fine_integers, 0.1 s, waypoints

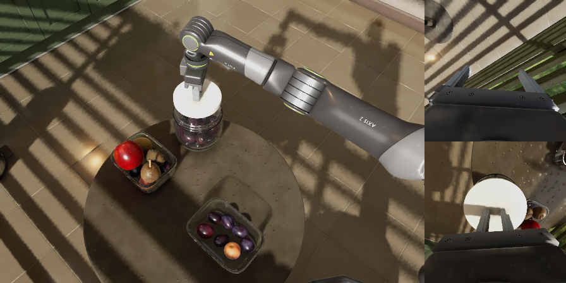R 483 -707 240, 1 -1 -100, 34 94 0, 24. L 640 235 110, 0 0 -100, 0 100 0, 110. Camera 555 -64 950, -10 -55 -83, -99 16 2
48322,-70701,23956,5458,30832,-64,2418,63986,23549,11002,6,-31407,-8,11000

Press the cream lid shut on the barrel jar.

48299,-70538,21951,5478,30789,168,2418,64026,23571,10976,4,-31406,-17,11000
